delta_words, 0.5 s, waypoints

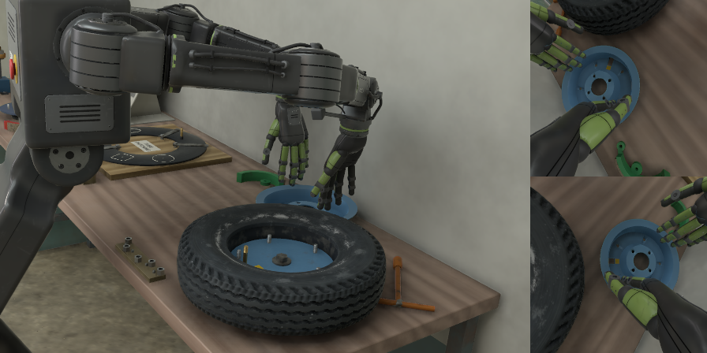R 210 501 1261, 32 82 -48, -45 57 68, 31, tips 69 88 87, 32 128 112, 6 138 116, -21 130 111, -45 108 99. L 50 493 1505, -32 82 47, -45 -57 69, 30, tips 68 -88 86, 32 -127 112, 6 -139 116, -21 -130 110, -45 -106 100. Base. Camera 607, 2 34 94, 100 -7 0

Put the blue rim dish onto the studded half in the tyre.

R left 1 down 38 near 2 close 1t500500500i501504496m500501500r500500500l499503497 L left 7 down 46 away 5 cw 1 open 1t500501500i500497497m500500500r500500500l499497497 B500500500
